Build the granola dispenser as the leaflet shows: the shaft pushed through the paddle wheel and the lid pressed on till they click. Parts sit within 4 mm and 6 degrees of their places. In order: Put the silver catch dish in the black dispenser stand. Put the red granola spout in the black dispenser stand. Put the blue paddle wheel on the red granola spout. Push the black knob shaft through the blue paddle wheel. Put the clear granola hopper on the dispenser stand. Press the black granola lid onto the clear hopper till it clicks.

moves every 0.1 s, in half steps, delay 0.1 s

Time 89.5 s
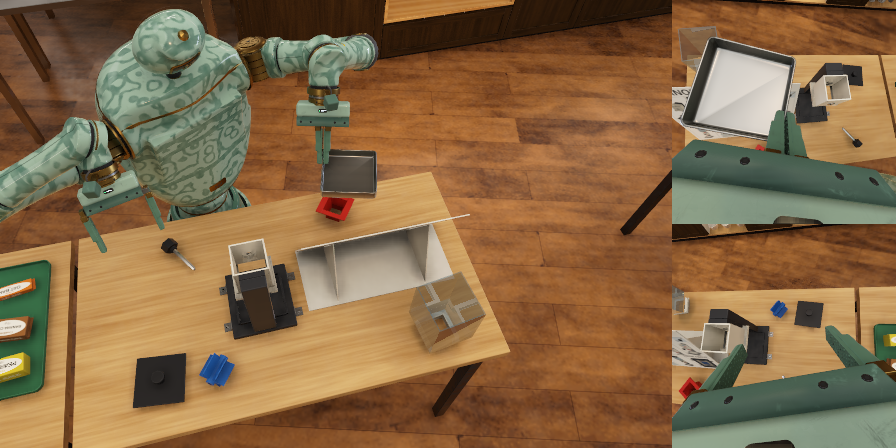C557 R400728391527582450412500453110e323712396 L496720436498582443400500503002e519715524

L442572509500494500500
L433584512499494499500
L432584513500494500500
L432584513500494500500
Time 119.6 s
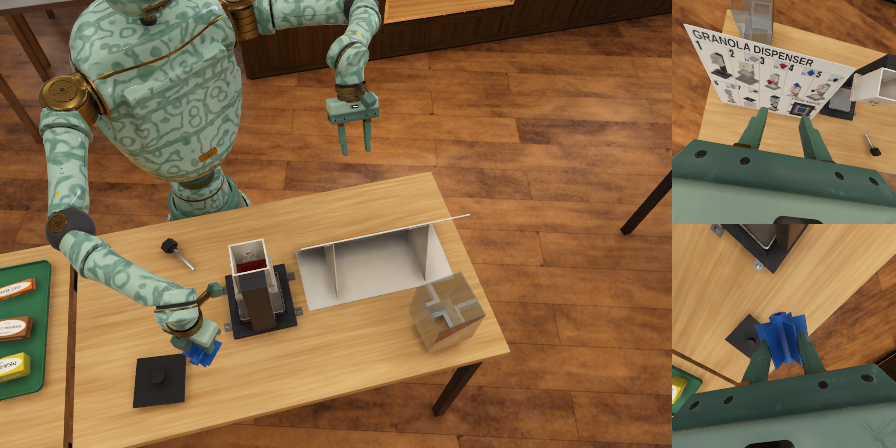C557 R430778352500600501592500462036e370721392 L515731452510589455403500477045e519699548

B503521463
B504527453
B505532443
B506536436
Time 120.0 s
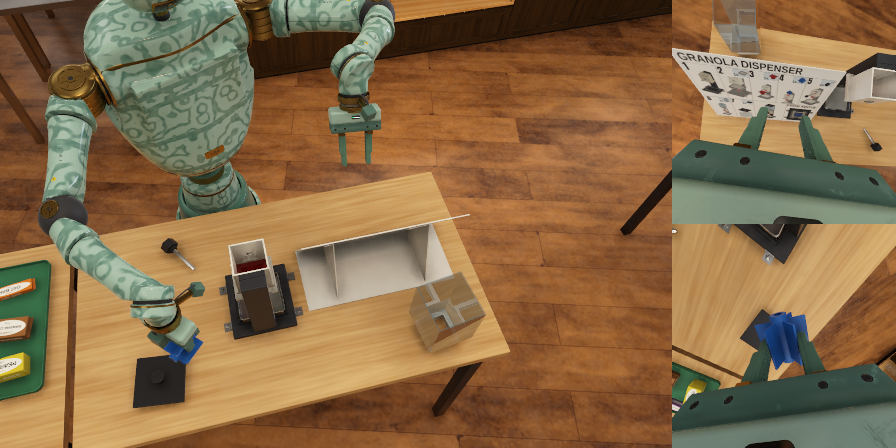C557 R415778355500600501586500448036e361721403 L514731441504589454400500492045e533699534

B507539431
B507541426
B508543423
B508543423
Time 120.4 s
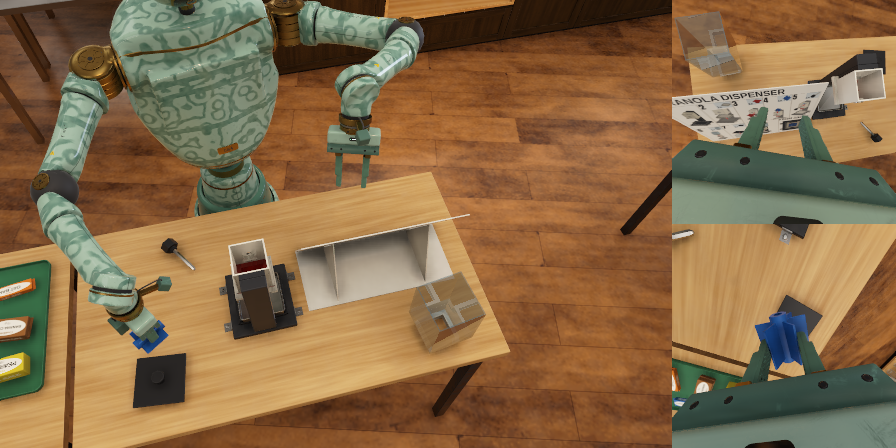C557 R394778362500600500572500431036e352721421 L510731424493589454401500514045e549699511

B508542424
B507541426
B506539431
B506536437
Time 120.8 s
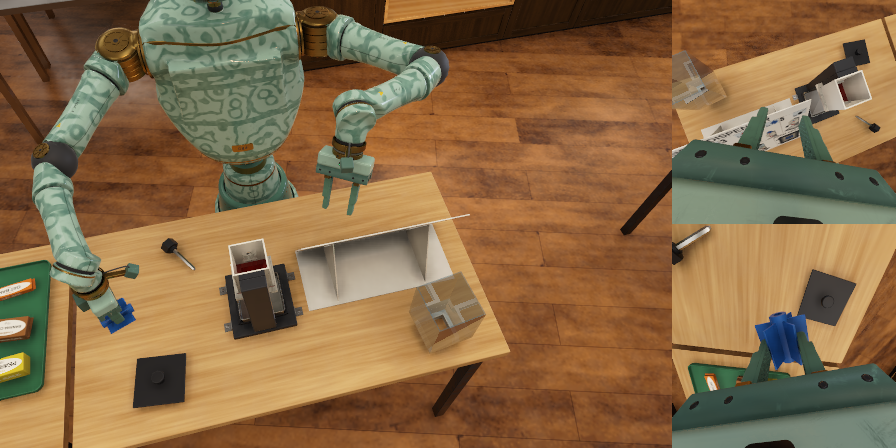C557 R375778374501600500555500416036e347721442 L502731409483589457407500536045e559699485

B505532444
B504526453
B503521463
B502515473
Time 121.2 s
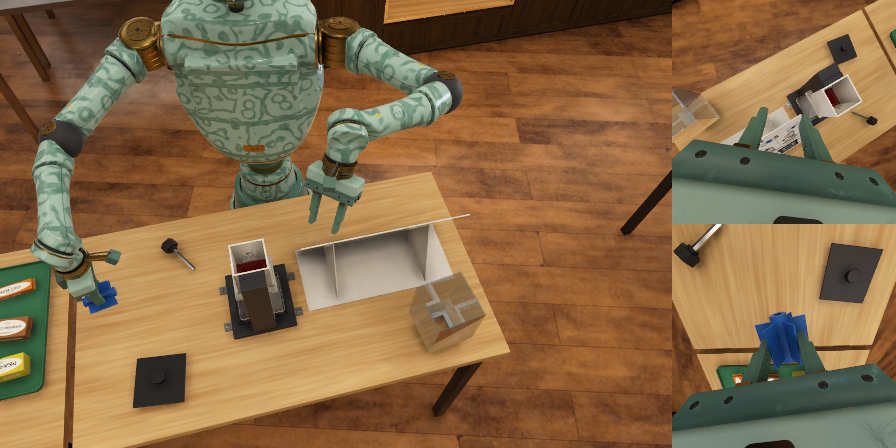C557 R364778384501600500542500409036e347721455 L495731400477589460413500549045e562699466

B501508485
hold
hold
hold
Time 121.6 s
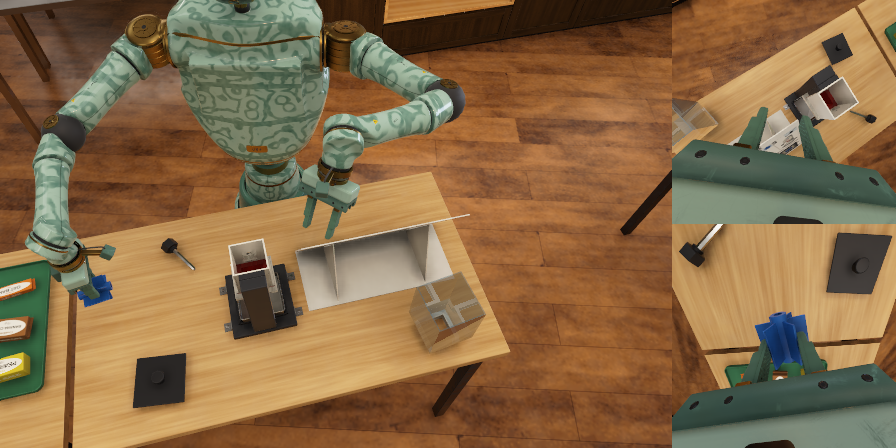C557 R362778386501600500539500408036e347721458 L493731398476589460414500552045e563699463

hold
R534480506500520500500
R568460513500542500500
R580452515500548500500
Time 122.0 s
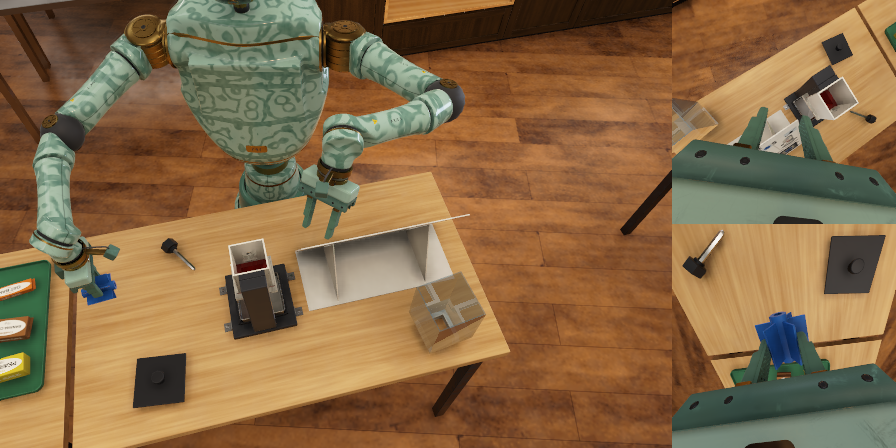C557 R370774387500600500525500403036e347719457 L493731398476589460414500552045e563699463

R580452515502548498500
R580454515502550498500
R578454515502550500500
R580452513500550500500
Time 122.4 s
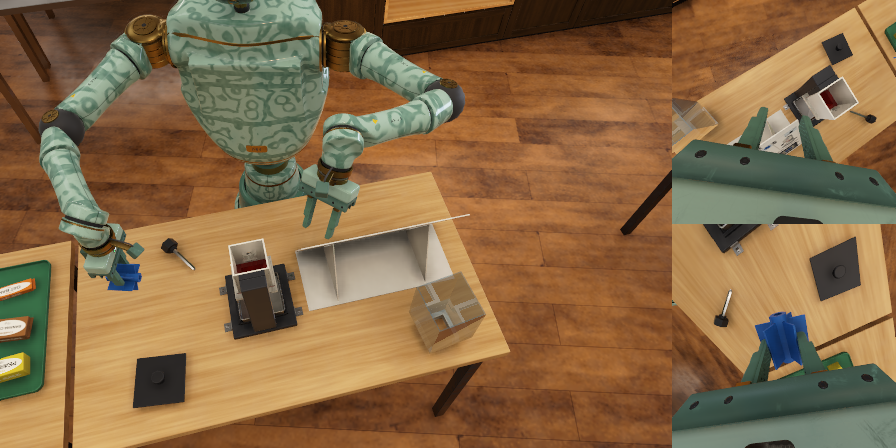C557 R387764390500600500487500401036e351713454 L493731398476589460414500552045e563699463

R580452513500550498500
R578454515500548498500
R578456517500548498500
R580460517502548500500
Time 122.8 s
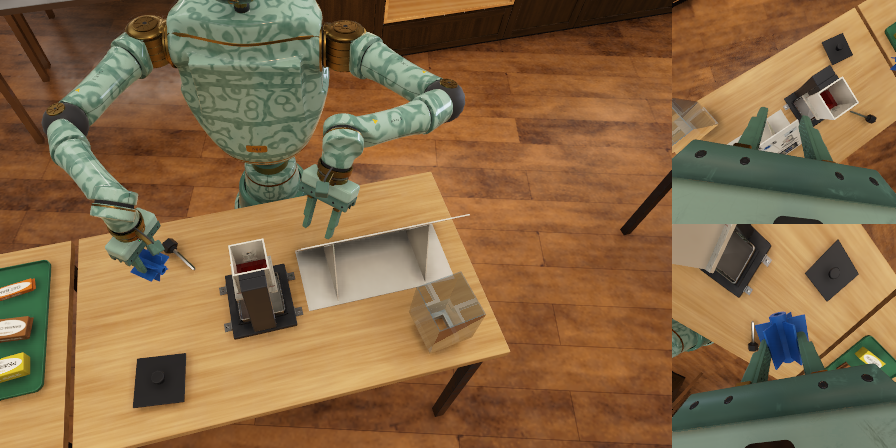C557 R402755393500600499456500410036e356706451 L493731398476589460414500552045e563699463

R582464519502548500500
R582468521500550498500
R582474525500550498500
R582480527500548498500
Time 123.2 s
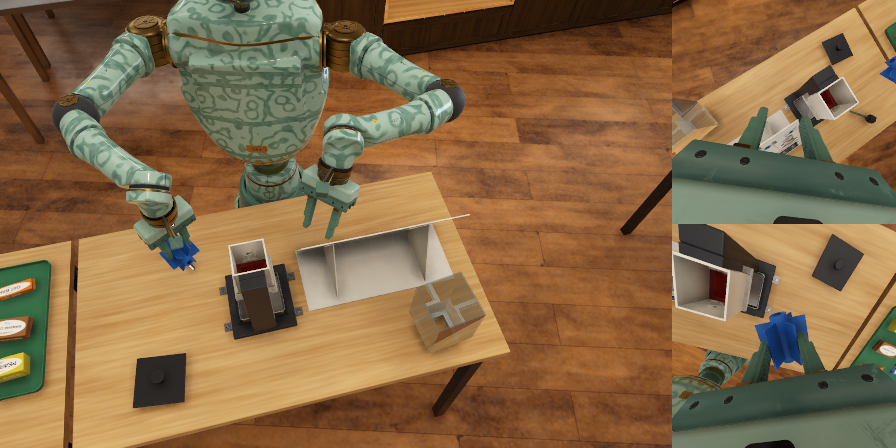C557 R422747398500600500423500436036e369696447 L493731398476589460414500552045e563699463

R584486529500548500500
R584492529500548500500
R580498527500546498500
R558506515500532498500
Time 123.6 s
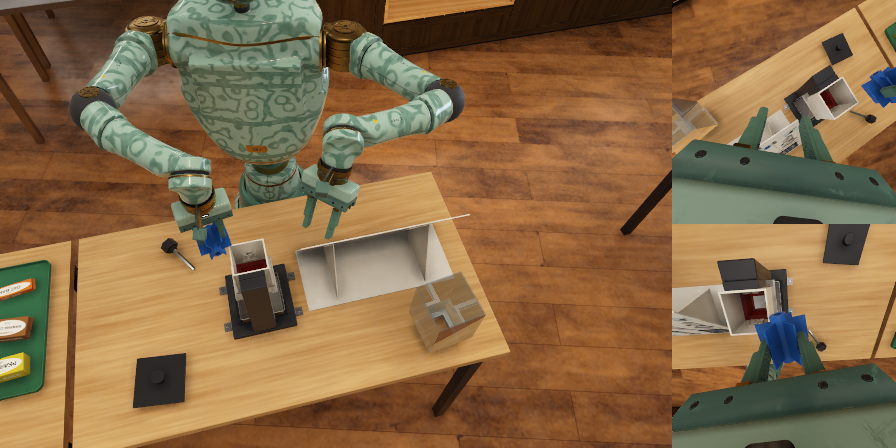C557 R441745404500600500405500468036e381690446 L494731399476589460414500552045e563699463

R534512502500518498500
R516512496
R504508496500502500500
R500504498
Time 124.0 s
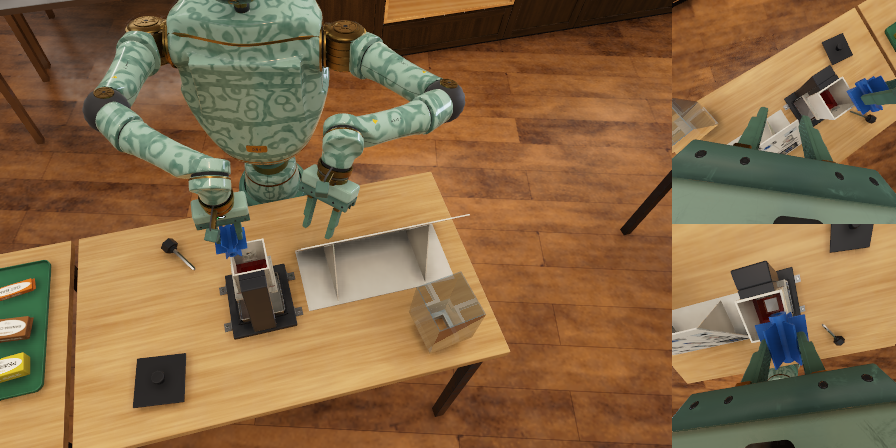C557 R445748403500600500403500476036e386691446 L493731398476589460414500552045e563699463

hold
hold
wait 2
R516502494506500502500
R534506486512498504500
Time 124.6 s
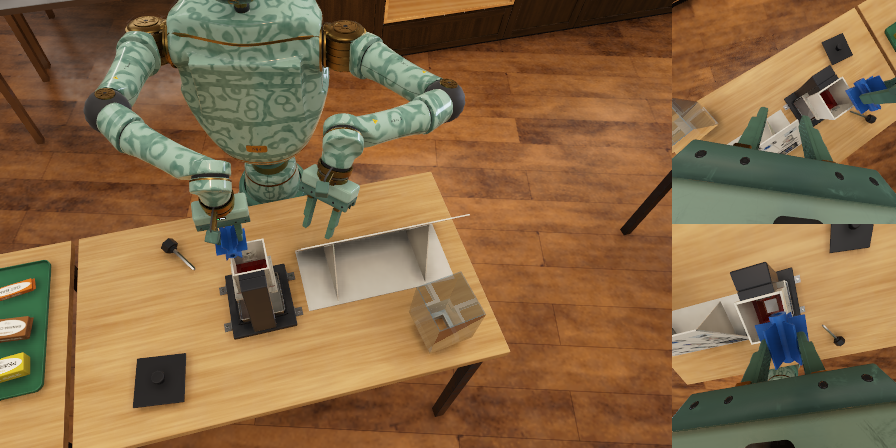C557 R446748403500600501403500476036e389692446 L493731399476589460414500552045e563699463

R544508484514498506500
R540508488512498506500
R524516494
R506526500
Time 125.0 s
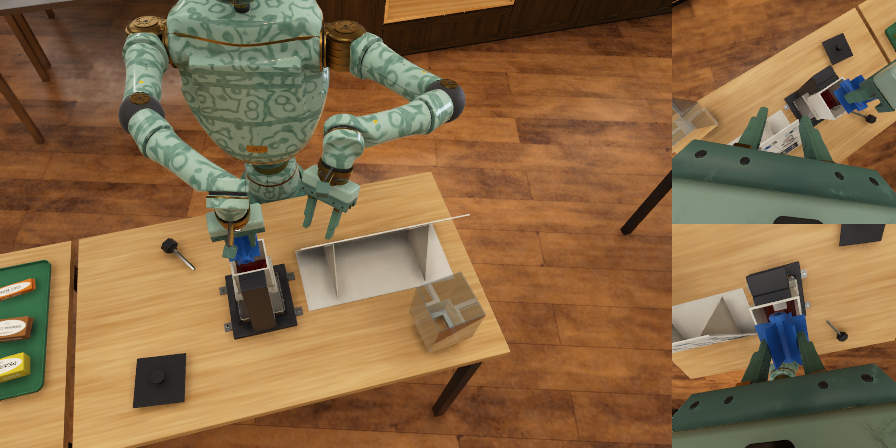C557 R454750400496599511403499474036e406697447 L494731398476589460414500552045e563699463

R498530500500500500500
R498528498
R502520500
R500512500
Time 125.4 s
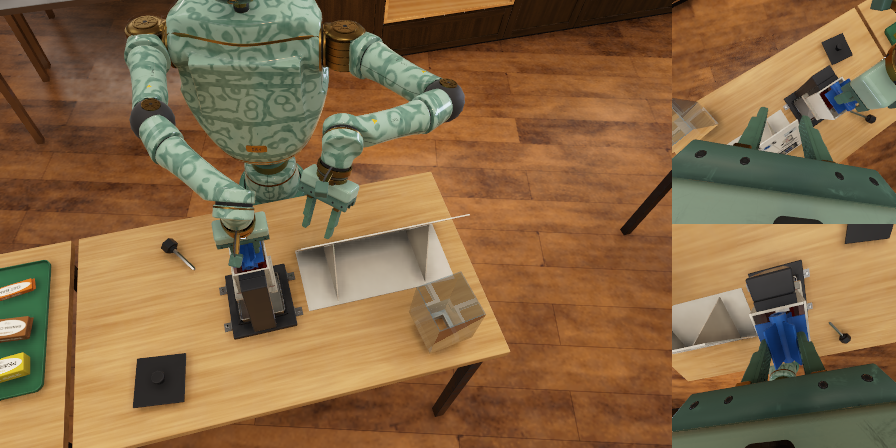C557 R454757400496599511403499474036e407700447 L493731398476589460414500552045e563699463

R500506496
R500504492496502498500
R500510494484502496500e456502490
R498518498472500494500
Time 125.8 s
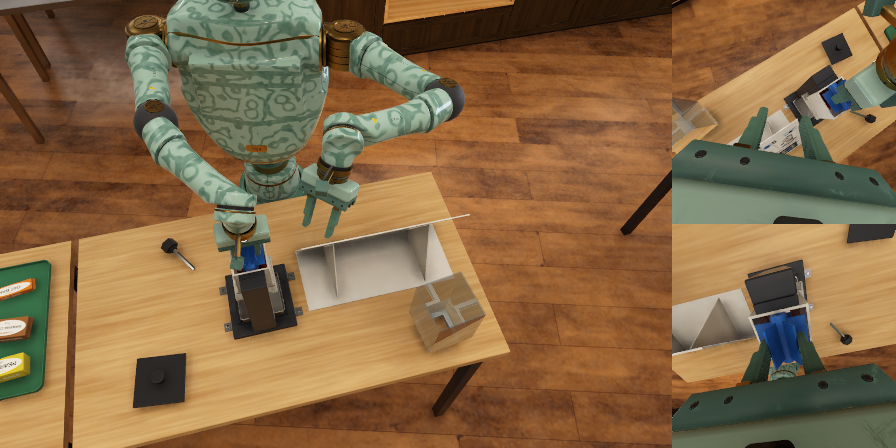C557 R455758400496599510403499475036e404701446 L493731399476589460414500552045e563699463

R498514500478500494500
R498508500
R500504500
hold
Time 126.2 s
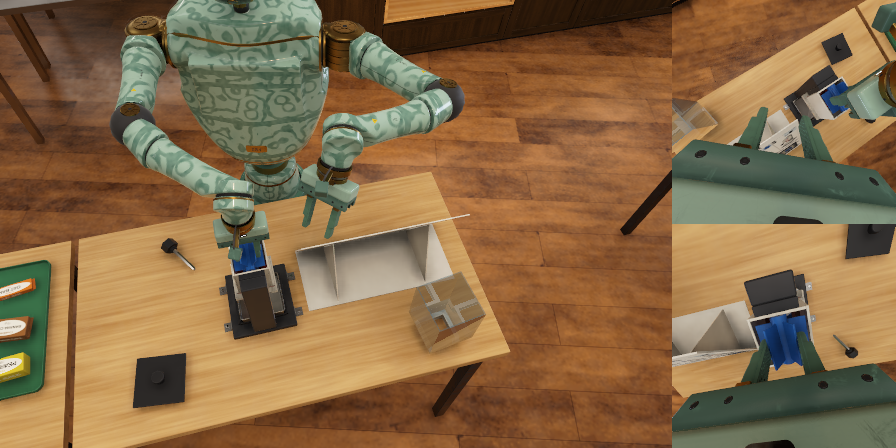C557 R454761400499600497403499475036e396701445 L493731399476589460414500552045e563699463

hold
hold
R500516500
R500532500498500500500
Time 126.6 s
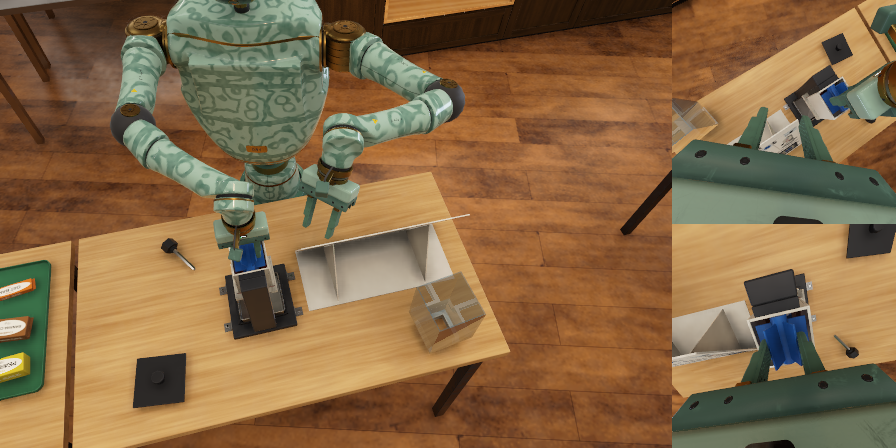C557 R454763400499600498403499475036e396702445 L493731399476589460414500552045e563699463

R500538500496500498500
R500534500
R500530502
R500524502498498500500
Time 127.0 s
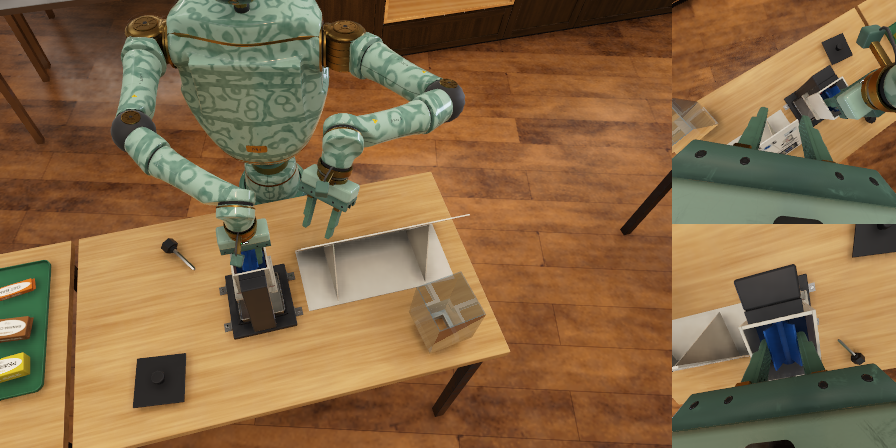C557 R454771400500600496403499475036e395706444 L493731398476589460414500552045e563699463

R500516500
R498508500
hold
R500502502
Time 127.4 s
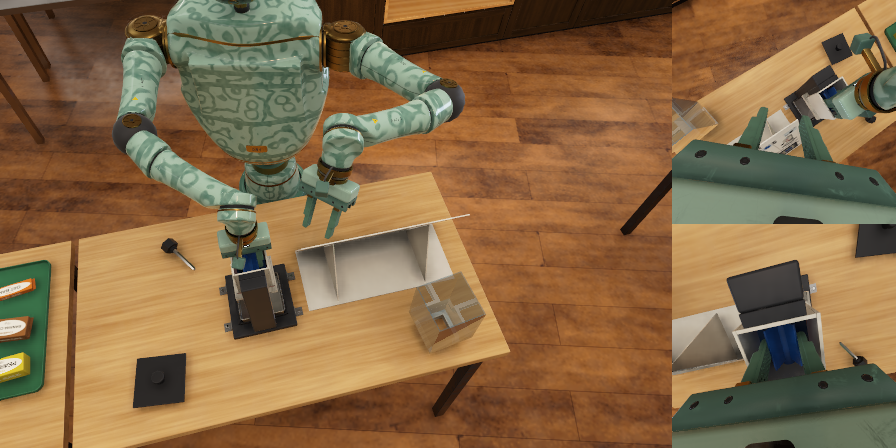C557 R454773400500600495403499474036e395708444 L493731399476589460414500552045e563699463

hold
hold
R500502502500500500510
R500502502500500500509
hold
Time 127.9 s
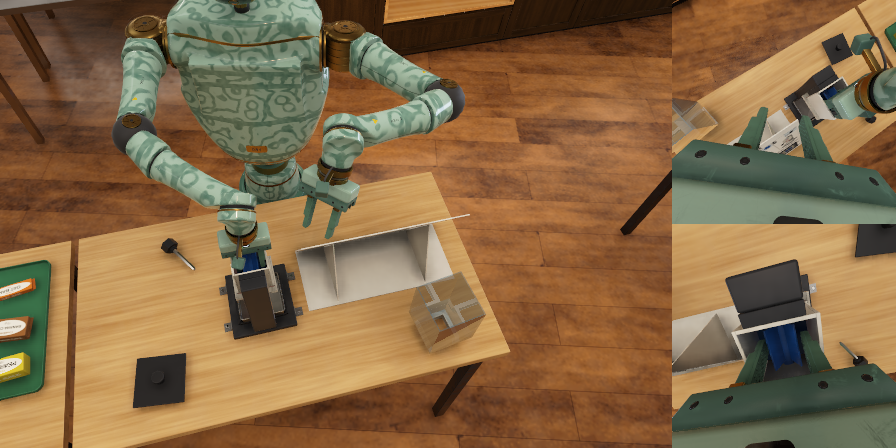C557 R454773400500600495403499475046e395708444 L493731398476589460414500552045e563699463

hold
R500482502
R500450502
R496428506
R488428516498496498500
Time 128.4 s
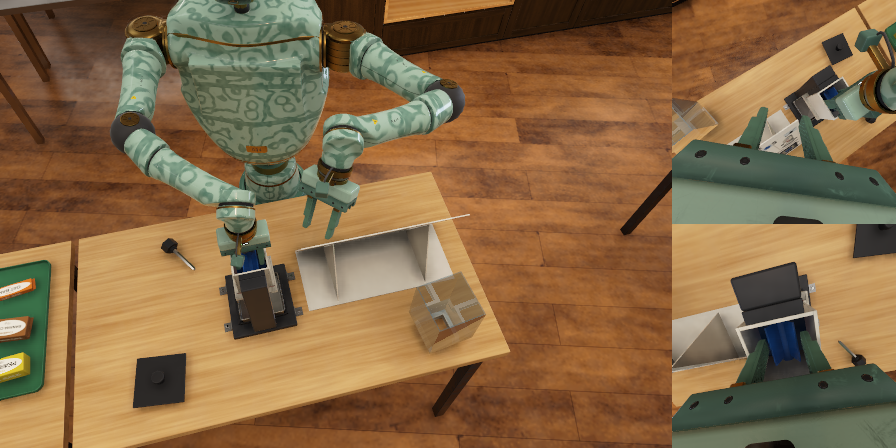C557 R454766400500600495403499475045e393703444 L494731398476589460414500552045e563699463

R470450536496492498500
R445484559494486498500
R429510573492482498500
R423522575492482496500
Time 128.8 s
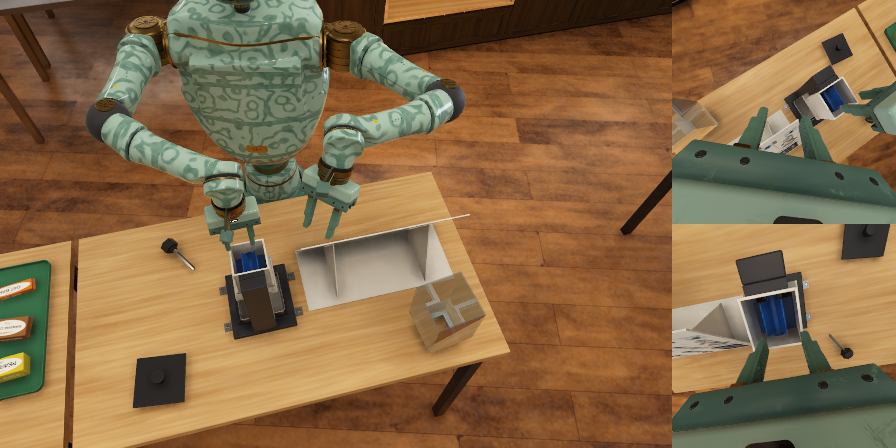C557 R446758410503599490406499467045e375698446 L494731398476589460414500552045e563699463

R423530569492482496500
R421540561492480496500
R421550553494480494500
R419558549494482494500
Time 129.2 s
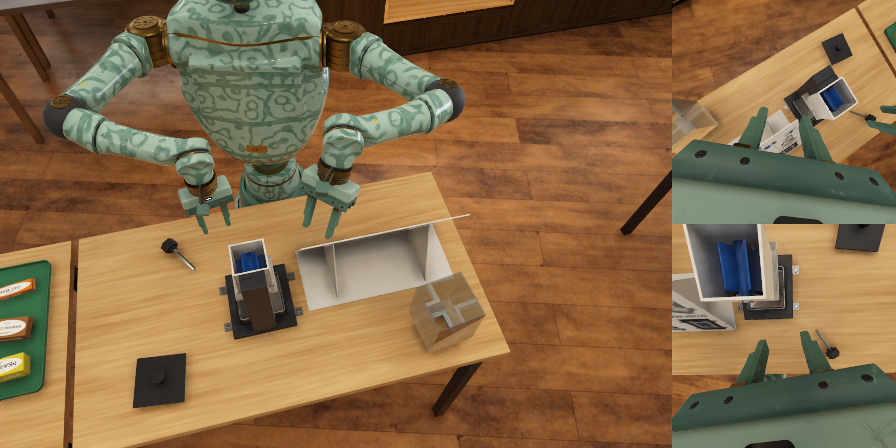C557 R431764422507598484410500456045e357701451 L494731399476589460414500552045e563699463

R420560543492482494500
R424562539492482494500
R424564537494482496500
R424564535492482496500
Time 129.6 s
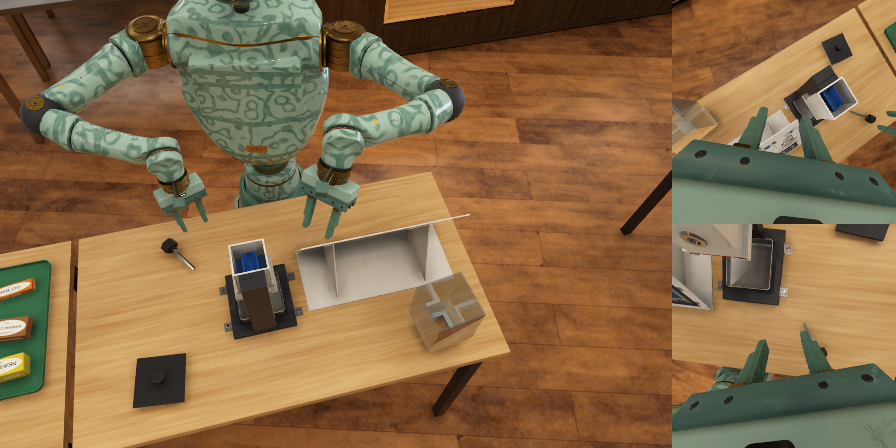C557 R412779433516597479419501442045e332715468 L493731399476589460414500552045e563699463

R424562535492482494500
R422562535492482494500
R422562535492482494500
R424562535492482494500
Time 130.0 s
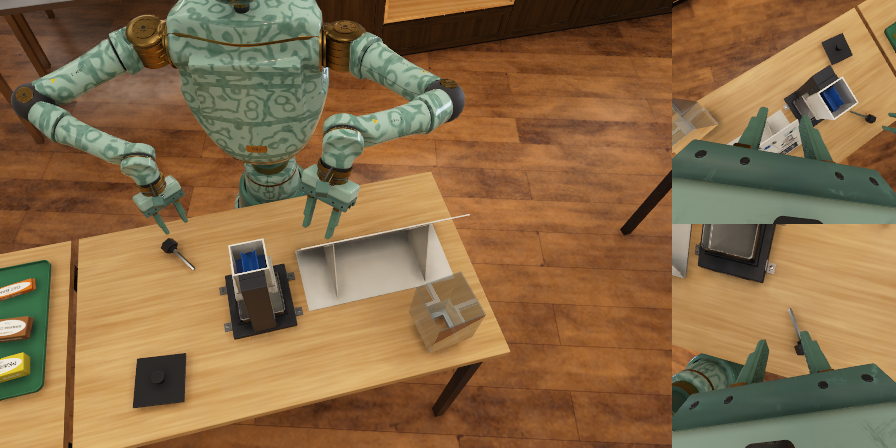C557 R396791439522595477426501432045e321720484 L493731399476589460414500552045e563699463

R432556531492484494500
R446544525494488494500
R462530518496492496500
R476518510498494500500
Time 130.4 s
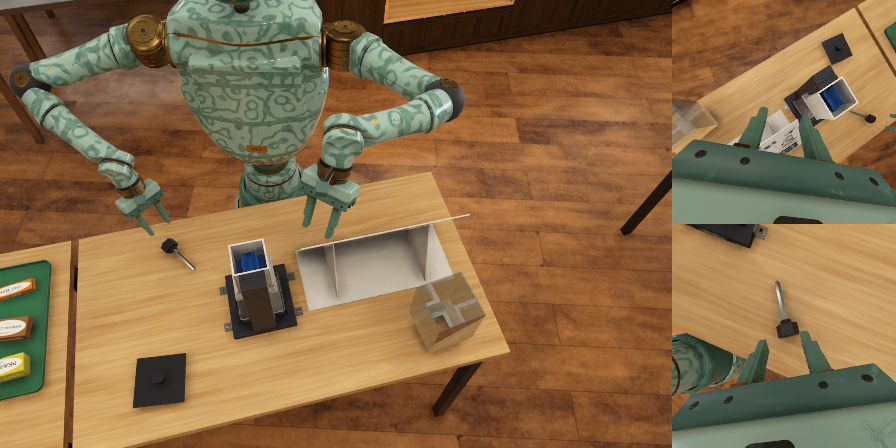C557 R382803446530592475435500424045e314720500 L493731399476589460414500552045e563699463

R488508506
R496502502500500500500
hold
R500500500
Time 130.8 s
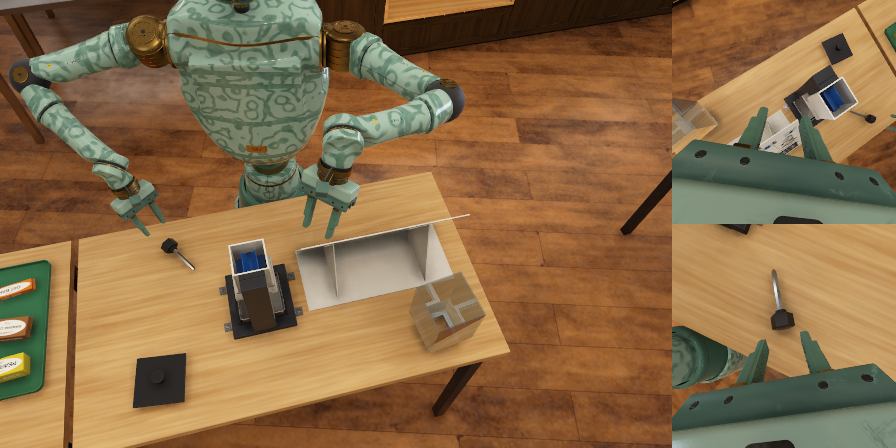C557 R378806447531592475437500422045e313720503 L493731399476589460414500552045e563699463

hold
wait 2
R510520494500502500525
R520542486498504500500
R524548484498504500500e518526460
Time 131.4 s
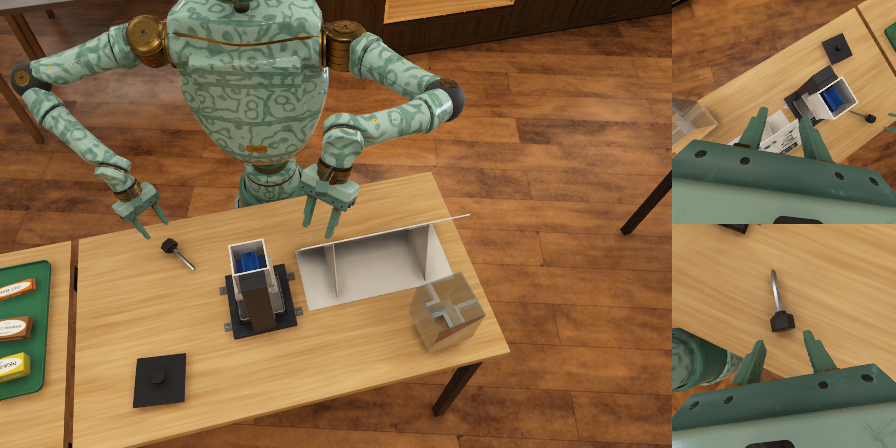C557 R380809446531592474436500423068e314721501 L493731399476589460414500552045e563699463

R522544484500504500500
R516538486
R512534490
R510528494
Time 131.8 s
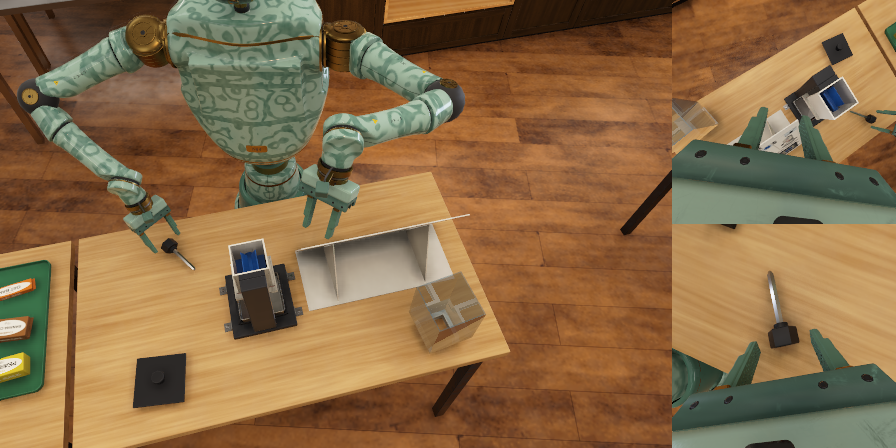C557 R384819443530592474435500424070e318727493 L493731399476589460414500552045e563699463

R508520496
R504512498
R502506498
R500502498
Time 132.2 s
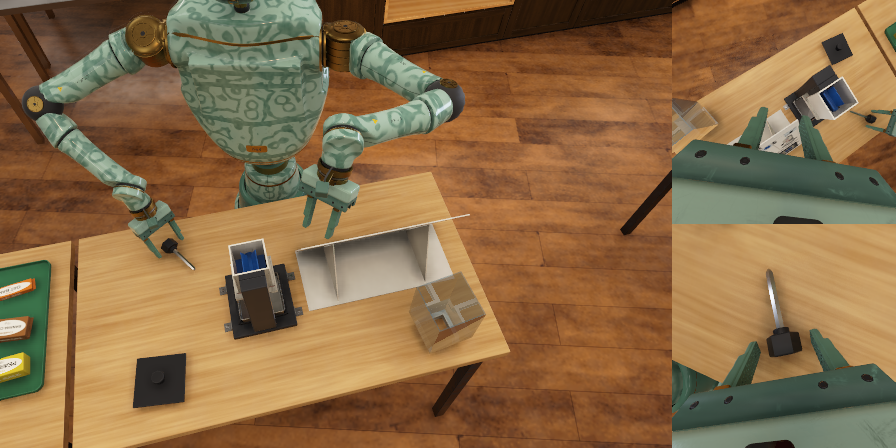C557 R386823442530592474435500424070e320730491 L493731399476589460414500552045e563699463

hold
hold
R500500502500500500460
R500500502500500500460
R500498500500500500460
